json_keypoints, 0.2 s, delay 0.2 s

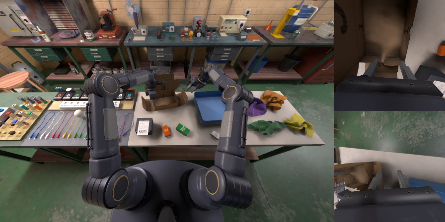R 693 -179 73, 10 46 -88, 19 -88 -43, 44. L 585 98 65, -8 -2 -100, -97 -22 8, 61. Base. Head 0 54. Camera 44 -1 690, 59 0 -81, 0 -100 0
{"right": {"points": [681.4, -234.1, 179.5, 687.1, -151.1, 87.3, 699.6, -207.7, 59.5]}, "left": {"points": [594.1, 100.6, 184.1, 545.4, 88.9, 67.8, 624.2, 107.2, 61.3]}, "base": [0.0, 0.0, 0.000], "head": [0.001, 0.943]}

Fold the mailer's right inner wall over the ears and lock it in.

{"right": {"points": [677.4, -233.0, 158.7, 686.3, -146.3, 70.2, 698.7, -201.8, 40.3]}, "left": {"points": [592.8, 101.0, 168.6, 545.1, 89.7, 51.7, 624.5, 108.1, 46.1]}, "head": [-0.001, 0.943]}
